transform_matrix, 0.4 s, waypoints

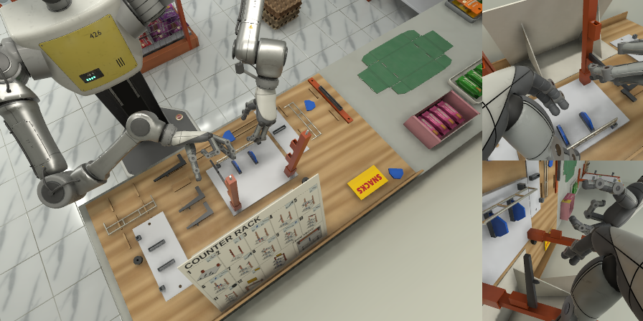R 631 141 977, 86 4 -50, -2 100 3, 104, tips 9 -10 133, 26 112 135, 7 111 135, -11 43 71. L 574 298 976, -22 -39 -89, -97 19 16, 57, tips 13 -14 134, 26 -87 135, 7 -88 136, -11 -44 71. Base. Camera 920 67 1701, -33 19 -92, 54 84 -2
right matrix: -0.502 -0.024 0.864 0.631 0.013 0.999 0.035 0.141 -0.865 0.029 -0.502 0.977; gripper: 0.104; thumb: 0.009 -0.010 0.133; index: 0.026 0.112 0.135; middle: 0.007 0.111 0.135; ring: -0.011 0.043 0.071
left matrix: -0.104 -0.969 -0.224 0.574 -0.901 0.187 -0.391 0.298 0.421 0.161 -0.893 0.976; gripper: 0.057; thumb: 0.013 -0.014 0.134; index: 0.026 -0.087 0.135; middle: 0.007 -0.088 0.136; ring: -0.011 -0.044 0.071
base: 0.000 0.000 0.000

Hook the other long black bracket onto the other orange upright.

right matrix: -0.541 0.093 0.836 0.598 0.126 0.992 -0.029 0.140 -0.832 0.090 -0.548 0.995; gripper: 0.080; thumb: 0.011 0.004 0.134; index: 0.025 0.101 0.136; middle: 0.007 0.095 0.135
left matrix: -0.104 -0.969 -0.225 0.574 -0.901 0.188 -0.392 0.299 0.422 0.162 -0.892 0.976; gripper: 0.058; thumb: 0.012 -0.014 0.134; index: 0.026 -0.088 0.135
